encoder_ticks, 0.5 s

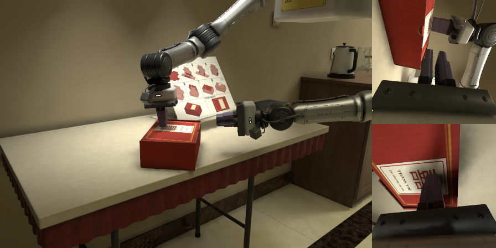R joints 50 3 -64 53 51 -83 -19, 565 -13 98, -9 5 -99, 88 -46 -11, 0. L joints -14 11 -26 99 2 2 91, 410 68 110, 88 -46 -10, 9 -5 99, 9. Torso joints 474. Base. Camera 826 845 338, -35 -90 -27, -93 36 1
2614,2083,1319,2648,2630,1100,1828,0,1884,2177,1749,3180,2074,2076,3085,9,474,0,0,2048

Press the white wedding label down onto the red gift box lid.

2579,2092,1308,2723,2609,1089,1884,0,1885,2177,1749,3179,2074,2077,3085,9,475,0,0,2048
